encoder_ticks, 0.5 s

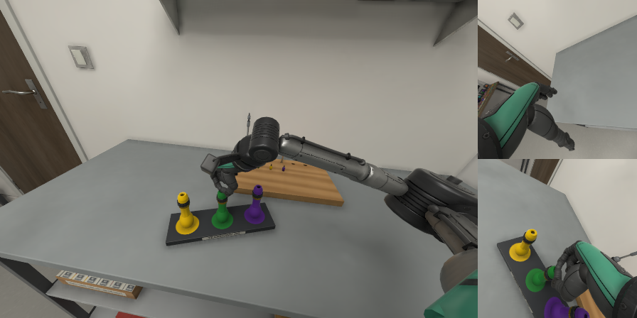R joints 80 57 -62 127 62 -79 47, 471 -118 130, 1 1 -100, 94 34 1, 0, tips 17 40 104, 20 51 105, 6 45 63, -10 42 56, -22 42 51. L joints 86 66 -39 105 74 -99 30, 504 330 288, 0 0 -100, -100 0 0, 96, tips 15 12 123, 21 -106 124, 4 -106 125, -13 -107 122, -28 -104 102. Torso joints 224. Base. Head -20 23. Camera 151 -31 435, 80 -32 -51, -35 -94 5
2959,2692,1341,3488,2754,1146,2579,0,17,40,104,20,51,105,6,45,63,-10,42,56,-22,42,51,3025,2800,1607,3248,2886,926,2385,96,15,12,123,21,-106,124,4,-106,125,-13,-107,122,-28,-104,102,224,0,0,2048,1815,2310

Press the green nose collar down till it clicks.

2974,2687,1352,3483,2783,1116,2571,12,17,28,108,17,67,108,6,44,69,-10,41,62,-21,40,58,3027,2801,1609,3250,2887,924,2386,96,15,12,123,21,-106,124,4,-106,125,-13,-107,122,-28,-104,102,224,0,0,2048,1816,2310
